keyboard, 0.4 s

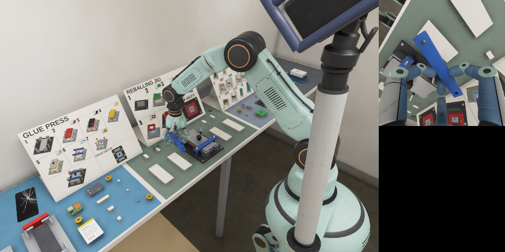R -66 743 893, 1 100 0, -86 1 51, 27, tips 0 -21 132, 21 12 132, -17 9 131. Base. Camera 839, -1 59 80, 100 1 0

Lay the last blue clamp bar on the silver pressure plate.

> d39 w49 e36 x15
